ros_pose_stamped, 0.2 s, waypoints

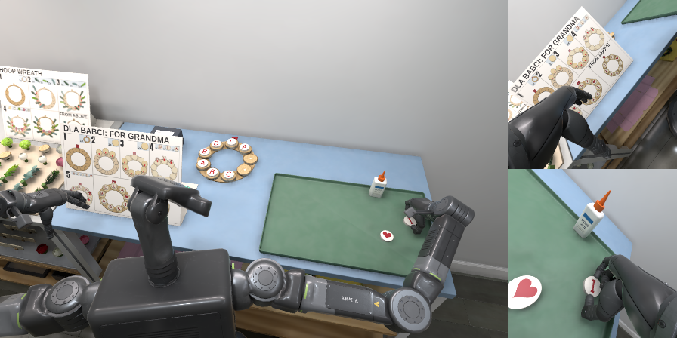R 310 -746 1, 0 0 -100, 99 -12 0, 21, tips 16 21 107, 17 71 108, 6 43 68, -10 40 60, -21 40 54. L 339 308 147, 3 -3 -100, -79 61 -4, 96, tips 15 12 123, 21 -106 124, 4 -106 125, -13 -107 122, -28 -104 102. Base. Camera -246 -168 880, 70 -7 -71, -11 -99 -1
right_pose: {position: {x: 0.3105, y: -0.7457, z: 0.0009}, orientation: {x: 0.749, y: 0.662, z: 0.001, w: 0.000}}
right_gripper: {position: 0.0209}
right_thumb: {thumb_x: 0.0163, thumb_y: 0.0212, thumb_z: 0.1066}
right_index: {index_x: 0.0167, index_y: 0.0709, index_z: 0.1077}
right_middle: {middle_x: 0.0062, middle_y: 0.0433, middle_z: 0.0675}
right_ring: {ring_x: -0.0098, ring_y: 0.0399, ring_z: 0.0600}
right_little: {little_x: -0.0212, little_y: 0.0396, little_z: 0.0541}
left_pose: {position: {x: 0.3387, y: 0.3077, z: 0.1466}, orientation: {x: -0.443, y: 0.896, z: -0.020, w: 0.008}}
left_gripper: {position: 0.0960}
left_thumb: {thumb_x: 0.0151, thumb_y: 0.0120, thumb_z: 0.1231}
left_index: {index_x: 0.0211, index_y: -0.1057, index_z: 0.1242}
left_middle: {middle_x: 0.0040, middle_y: -0.1062, middle_z: 0.1253}
left_ring: {ring_x: -0.0125, ring_y: -0.1069, ring_z: 0.1215}
left_little: {little_x: -0.0281, little_y: -0.1044, little_z: 0.1022}
base: {forward: 0.0000, left: 0.0000, turn_left: 0.000}

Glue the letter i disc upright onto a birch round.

right_pose: {position: {x: 0.3105, y: -0.7458, z: 0.0005}, orientation: {x: 0.749, y: 0.662, z: 0.001, w: 0.000}}
right_gripper: {position: 0.0060}
right_thumb: {thumb_x: 0.0164, thumb_y: 0.0267, thumb_z: 0.1052}
right_index: {index_x: 0.0175, index_y: 0.0646, index_z: 0.1059}
right_middle: {middle_x: 0.0062, middle_y: 0.0433, middle_z: 0.0655}
right_ring: {ring_x: -0.0099, ring_y: 0.0405, ring_z: 0.0582}
right_little: {little_x: -0.0210, little_y: 0.0399, little_z: 0.0528}
left_pose: {position: {x: 0.3389, y: 0.3077, z: 0.1466}, orientation: {x: -0.443, y: 0.896, z: -0.020, w: 0.007}}
